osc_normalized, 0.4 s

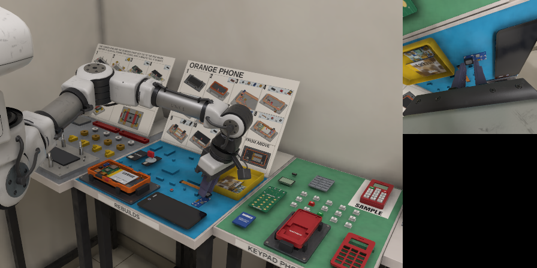R 691 -151 31, 1 33 -94, -100 5 1, 18. Base. Camera -25 -634 550, 75 53 -39, 59 -81 3

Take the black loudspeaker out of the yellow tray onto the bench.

[0.000, 0.044, -0.075, -0.011, 0.008, -0.001, 0.71, 0.000, 0.000, 0.000]
